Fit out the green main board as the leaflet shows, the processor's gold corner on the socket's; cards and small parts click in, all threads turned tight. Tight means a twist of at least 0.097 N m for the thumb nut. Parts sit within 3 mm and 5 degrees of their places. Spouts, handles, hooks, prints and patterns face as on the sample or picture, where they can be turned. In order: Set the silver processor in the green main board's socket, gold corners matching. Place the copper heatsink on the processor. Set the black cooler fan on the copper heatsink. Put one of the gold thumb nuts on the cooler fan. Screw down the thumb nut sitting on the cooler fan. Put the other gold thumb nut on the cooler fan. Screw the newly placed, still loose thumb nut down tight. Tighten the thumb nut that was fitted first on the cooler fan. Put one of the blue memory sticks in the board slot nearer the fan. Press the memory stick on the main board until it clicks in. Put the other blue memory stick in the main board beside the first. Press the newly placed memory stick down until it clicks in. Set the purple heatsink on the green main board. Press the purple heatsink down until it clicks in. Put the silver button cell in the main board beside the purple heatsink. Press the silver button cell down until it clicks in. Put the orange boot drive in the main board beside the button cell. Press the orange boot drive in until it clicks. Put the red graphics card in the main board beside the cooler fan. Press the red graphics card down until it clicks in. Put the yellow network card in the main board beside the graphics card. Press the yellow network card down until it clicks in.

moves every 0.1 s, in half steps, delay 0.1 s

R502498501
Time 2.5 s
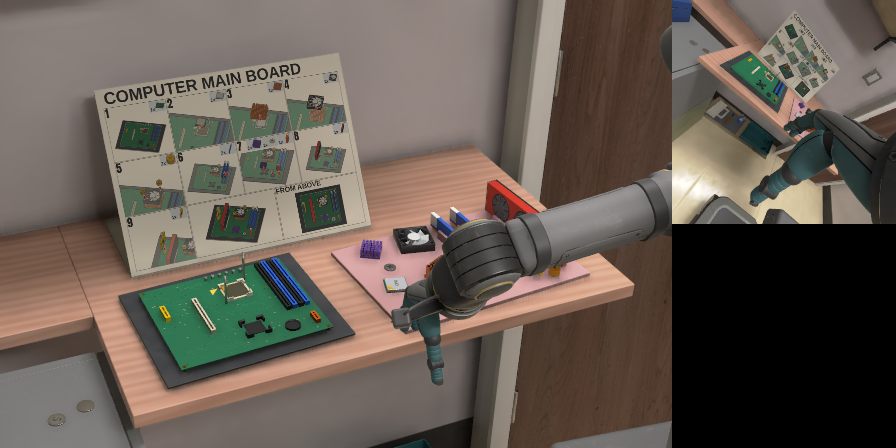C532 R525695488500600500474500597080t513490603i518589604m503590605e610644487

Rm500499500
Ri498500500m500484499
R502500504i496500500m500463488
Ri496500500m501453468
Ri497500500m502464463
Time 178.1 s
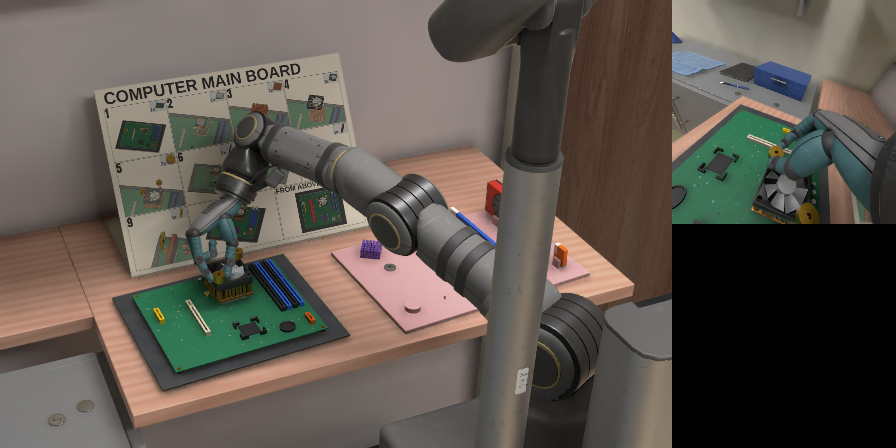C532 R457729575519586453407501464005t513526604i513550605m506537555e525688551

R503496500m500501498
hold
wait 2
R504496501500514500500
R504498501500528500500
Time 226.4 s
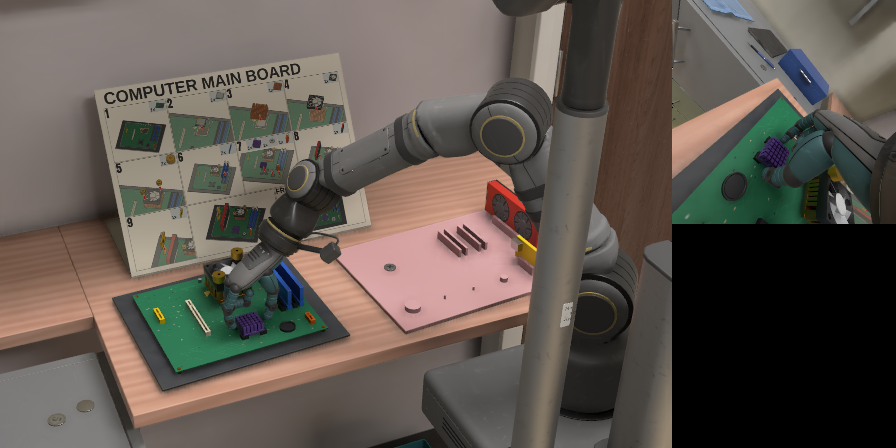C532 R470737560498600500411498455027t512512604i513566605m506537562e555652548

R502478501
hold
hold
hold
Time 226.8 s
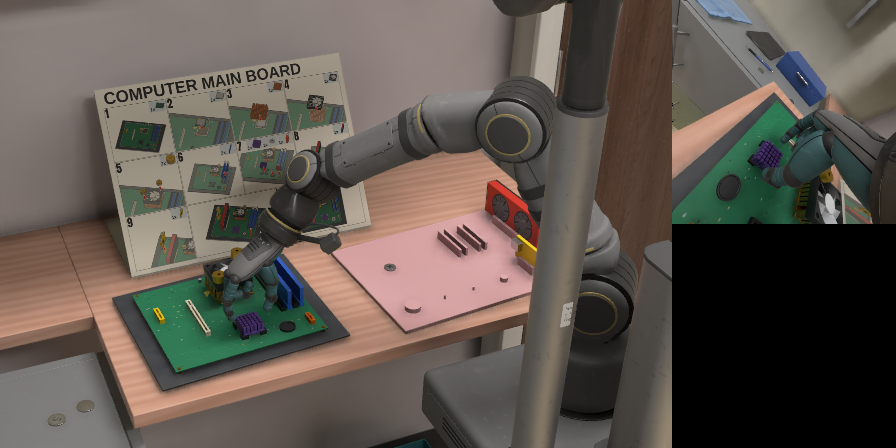C532 R470734560499600499410498455027t512512604i513566605m506537562e556651547

hold
Rt500505500i500495500
hold
R500500503t500505500i500495500
Rt500504500i500496500
R500502503501500498500t500504500i500496500
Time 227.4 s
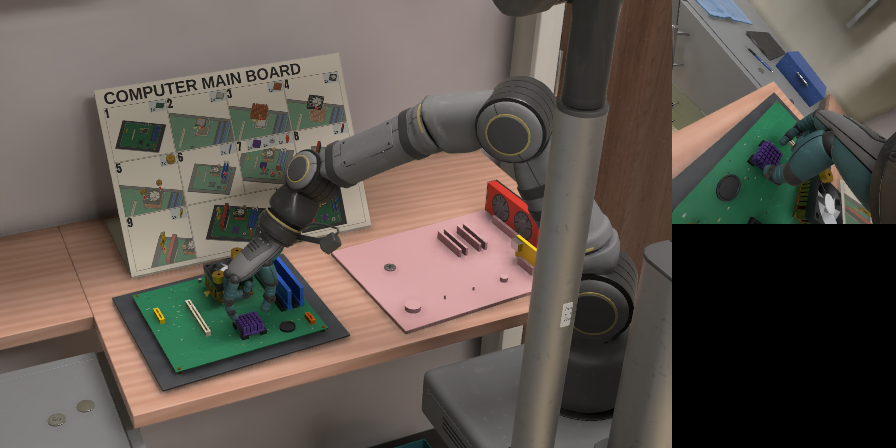C532 R470734560499600499410498455021t513516604i513562605m506537562e556651547

Ri500496500
Rt500503500i500496500
R502500501t500503500i500496500
R502500501t500504500i500496500
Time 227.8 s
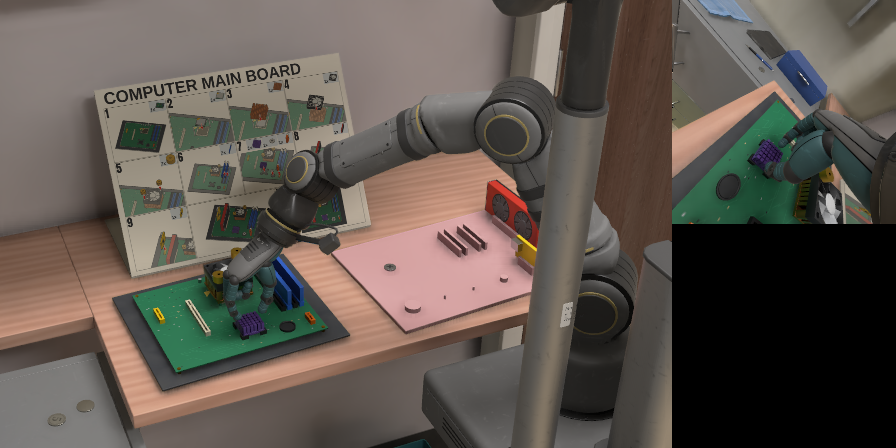C532 R470734560499600500410499455015t513520604i513557605m506537562e556651547

Rt500504500i500496500
R502500501t500504500i500496500
R502502501t500504500i500496500
Rt500504500i501496500
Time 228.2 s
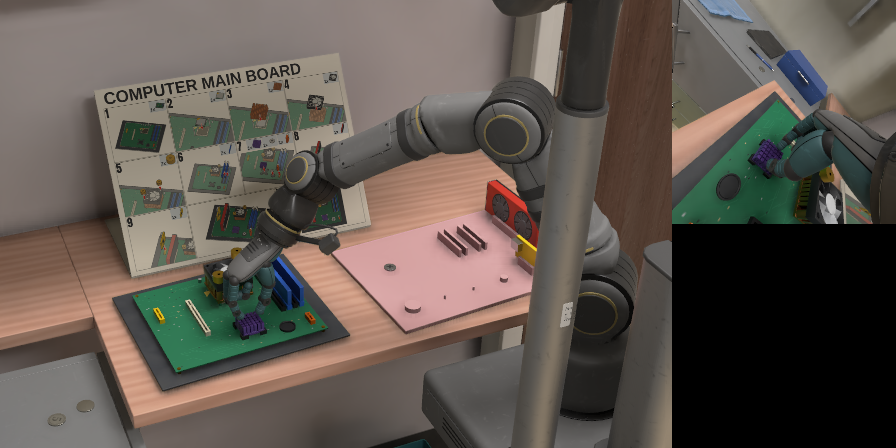C532 R470734560499600500410499455008t513524604i513553605m506537562e556651547

Rt500504500i501496500
Rt500504500i501496500
R500500503500500497500t500504500i500496500
R500504503t500504500i500496500
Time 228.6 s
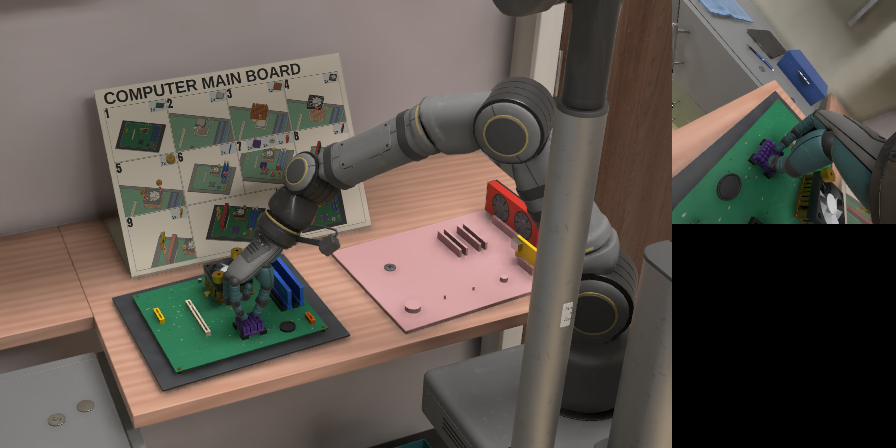C532 R470735560499600500410499455001t513529604i514548605m506537562e556651547

R500506503t500504500i500496500
R502506501t500504500i501496500
R502508501t500504500
R502512501t499502500
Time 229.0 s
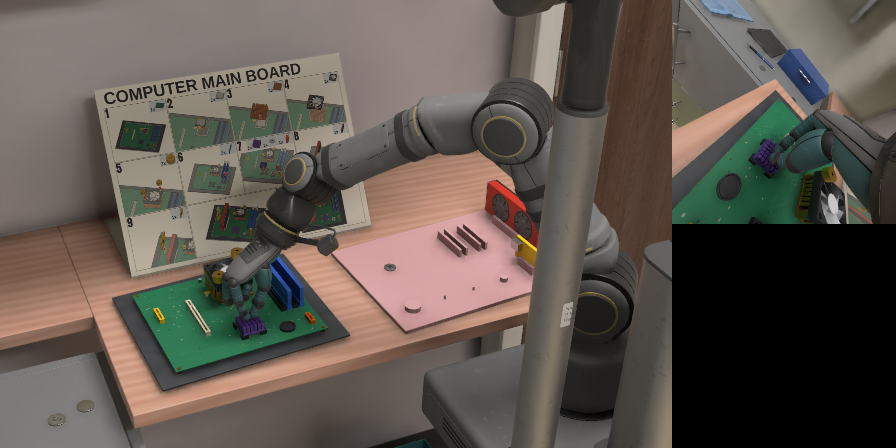C532 R470735560500600500410500456000t513533605i514544606m506537562e555651547

R502514501t500506498i501493498m500500499
Rt500508497i501491497m500500497
R502514501
Rm500500497
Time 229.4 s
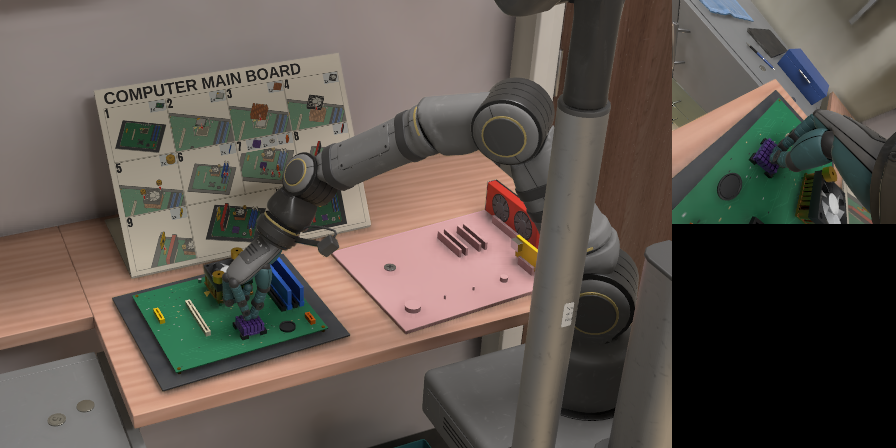C532 R470735560500600500410500456000t513533605i514542605m506537561e555652547

Rm500500497
hold
Rm500500497
hold
R500508500m500500498
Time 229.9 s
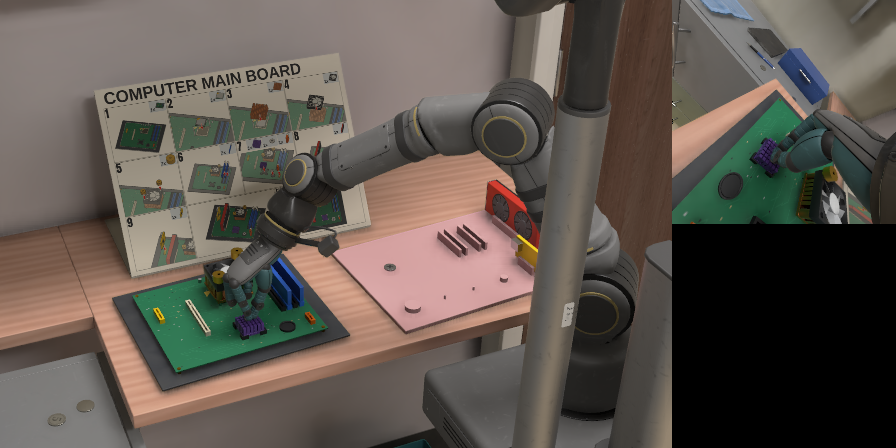C532 R470736560500600500410500456000t513534604i514542605m506537556e555652547

R500502500
R500496500
R500486503
R500480503t501504499i501497499
R500478503m500500501
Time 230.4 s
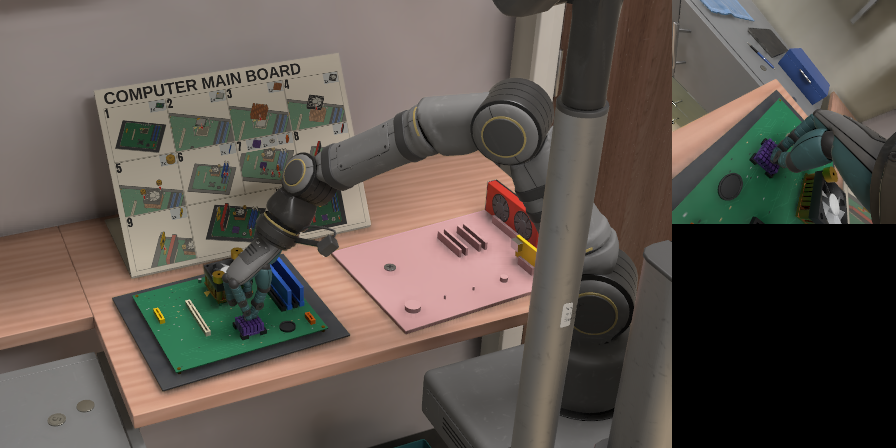C532 R470735560501600500410501455000t512534604i514542605m506537555e555651547

R502486501m500500502
R502492501
Rt500504498i500498499m500500502
Ri500499499m500500502
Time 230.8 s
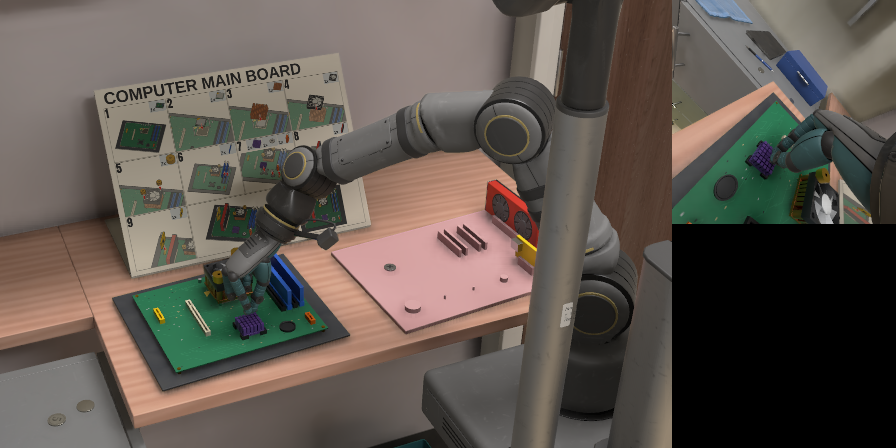C532 R470733560501600500410501455000t513533605i515541605m506537556e556651547

Rt500504499
Rt500504499m500500502
hold
Rt500504499i500501500
hold
Rm500500501
Rt500503499
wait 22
Ri500501500
hold
hold
hold
hold
hold
hold
hold
Ri500502500
hold
hold
Ri500501500
hold
hold
hold
hold
hold
hold
hold
hold
hold
Rt500499500i500507502
Rt499486502i498520504
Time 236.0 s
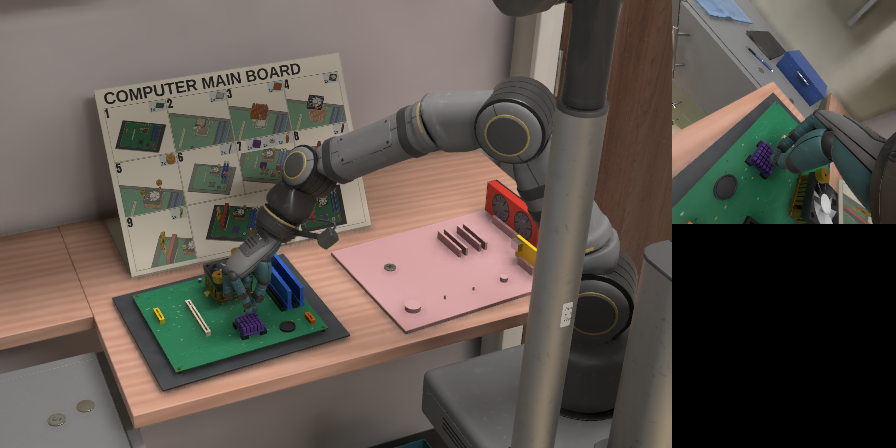C532 R470732560501600500410501455000t512532605i515541605m506537560e556651547

Rt499470501i498538501m500500501
Rt501462499i499542497m500500502
Rt501469496
Ri500518495
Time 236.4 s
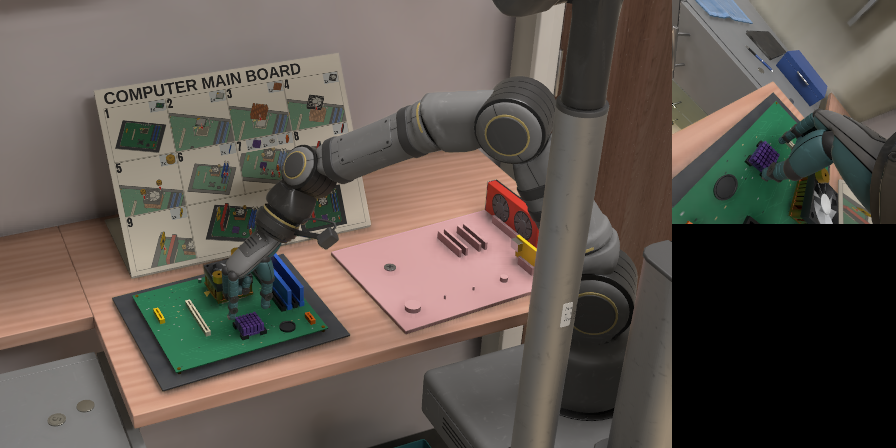C532 R470732560501600500410501455035t512507607i513573608m506537561e556651547

Ri500507498
hold
R503498502t500503501i499498500
R508492506t500508501i499492500
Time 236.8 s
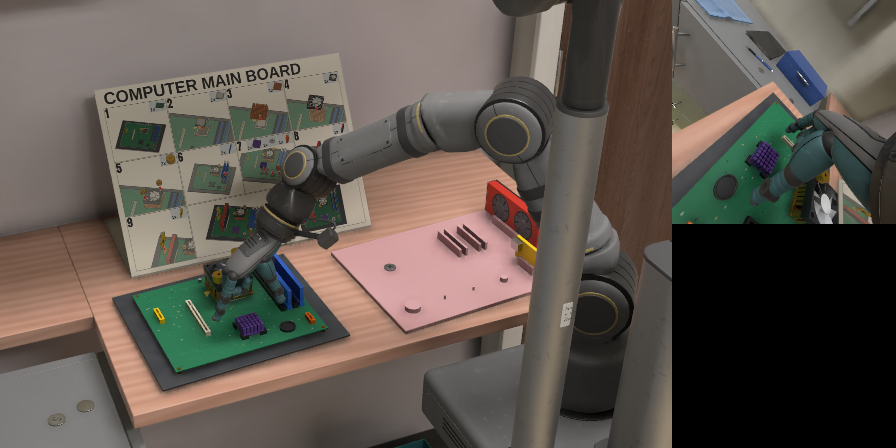C532 R470732560501600500410501455061t512490603i513589604m506537562e556651547

R516484512t500511497i499488495
R539482531499502502500t500514491i500485488
R564486554499504502500t500513487i500488488
R589494575500508500500t501510490i501490492
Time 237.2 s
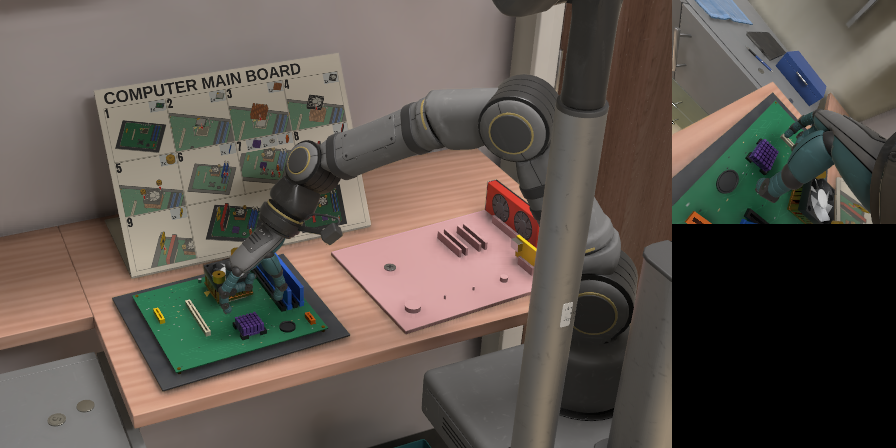C532 R472731562500600500410500456041t513502601i512574599m506537562e558650547

R605500587500510500500t501511494i501491497
R611502592500512500500t501509498i501494499
R613504593500512500500t500503499i501495499
R615504594500512500500t500499500i500499500
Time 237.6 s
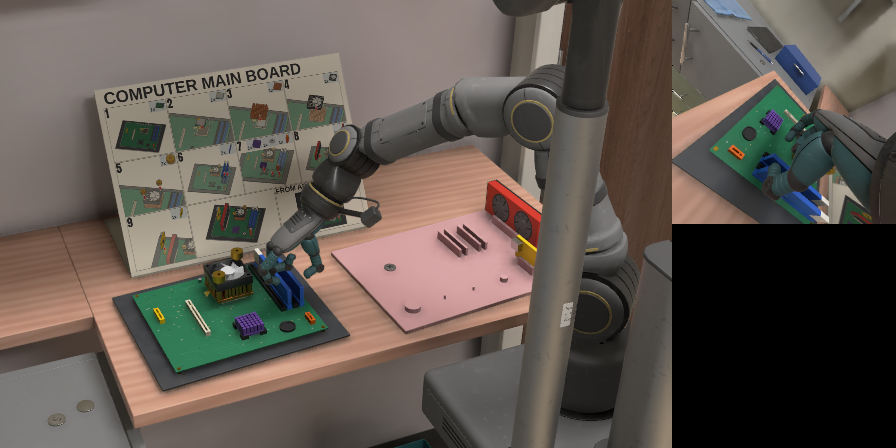C532 R487730574500600500408500460022t514515591i514562591m506537562e566647548

R613506593500512500500t500501499i500499500
R615506594500512500500t500502500
R613508593501512498500t500501499i501497499
R605516587500510497500t500507498i501491497m500500498
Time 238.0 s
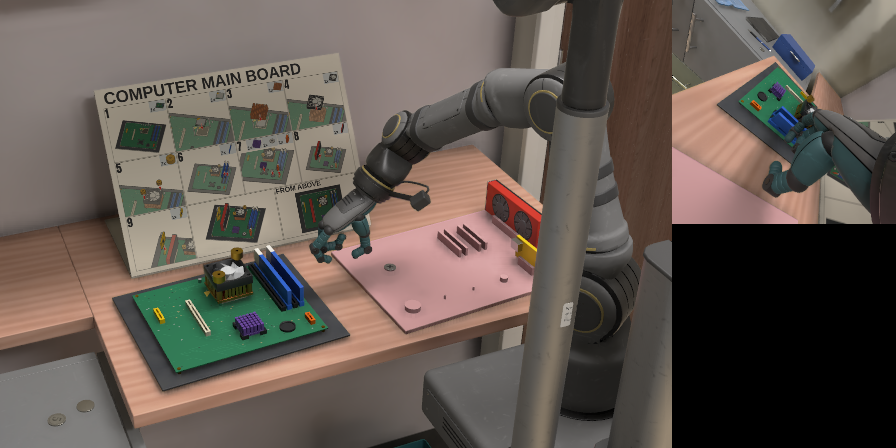C532 R505731590499600500406499467019t514517590i514561591m506537562e572645549

R592528577500508497500t500501500i500499500m500500501
R564536554500506500500i499503502e486510527
R536538532500504500500i499505502
R515528511
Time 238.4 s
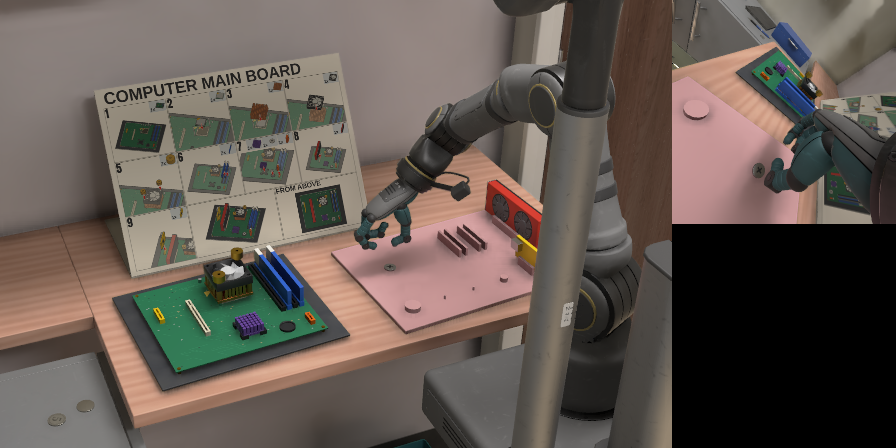C532 R521735603500600500404500472015t514519590i514558591m506537562e573646554

hold
R502506501
hold
hold
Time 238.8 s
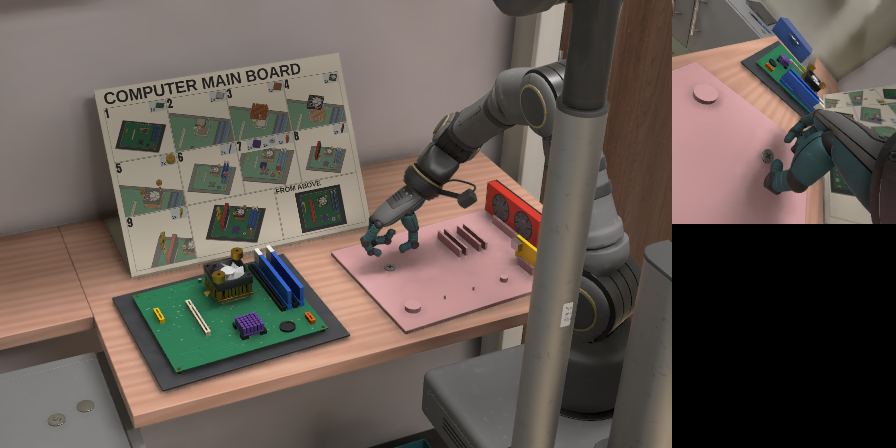C532 R523739604500600500404500472017t514518590i514560592m506537563e571647555

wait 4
R500500500
hold
hold
R500510500
R500520500
R500530500
